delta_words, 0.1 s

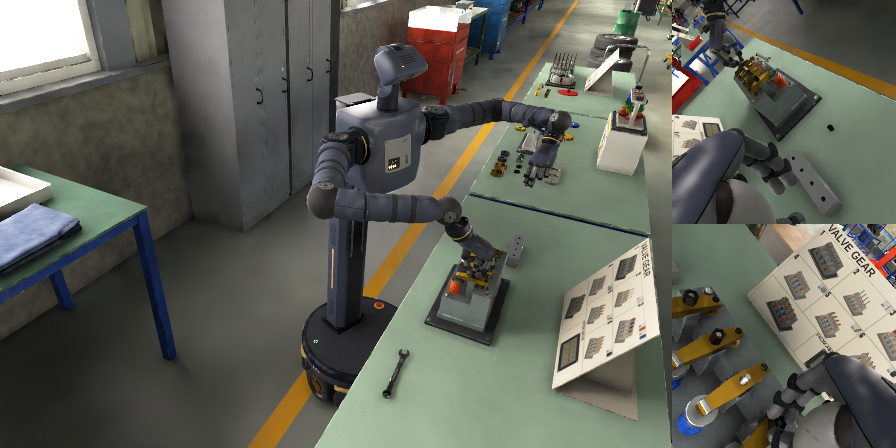R 402 796 1057, -1 100 0, 100 1 -7, 5, tips 14 37 124, 24 56 125, 6 58 125, -10 40 62, -21 39 56. L 704 736 1503, 0 100 0, 62 0 78, 23, tips 15 -27 124, 24 -66 125, 6 -66 125, -9 -40 66, -21 -39 59. Base. Camera 1823, 1 53 85, 100 -3 0

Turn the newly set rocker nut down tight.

R right 1 cw 16 close 5t504512496i499495498m499494497r500500497l500500497 L right 0 close 1t500500500i500499500m500499500r500500500l500500500 B500500500
